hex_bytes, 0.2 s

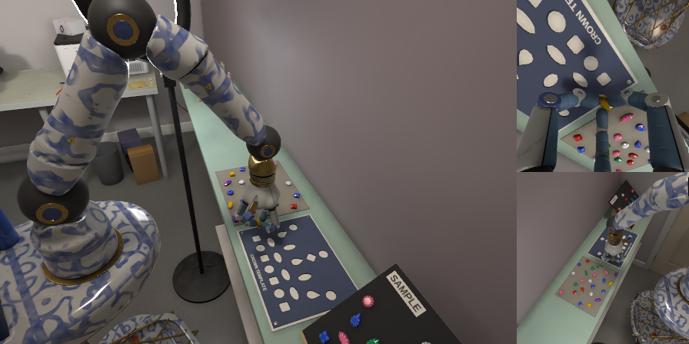R 12 592 552, -1 100 0, -65 -1 76, 15, tips 0 -15 132, 14 8 132, -14 7 133. Base. Camera 1467, 1 60 80, 100 -1 0

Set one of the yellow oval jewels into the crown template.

86F5F1809800800800FED800800800800800800800800800800800800
